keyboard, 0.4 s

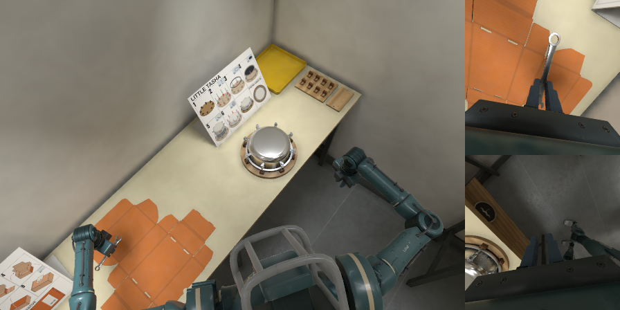R 365 1219 528, 0 100 0, 48 0 -88, 18. L -560 1240 276, 0 100 -1, -87 0 50, 12. Base. Camera 1381, -6 88 48, 100 6 0

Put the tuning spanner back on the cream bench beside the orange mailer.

L> x12 B -39 67 -4.5
